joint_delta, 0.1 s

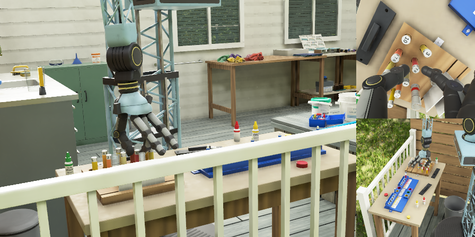R joints 58 72 4 109 11 -2 -78, 387 -418 80, 6 2 -100, 98 20 7, 25, tips 0 -25 176, 30 124 157, 0 23 178, -30 123 158. Torso joints 879. Camera 1372 -1140 432, -72 66 -21, 68 73 -5

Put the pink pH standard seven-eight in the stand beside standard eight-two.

R500500500500500500500493t500505500i500500500m500496500r500502498
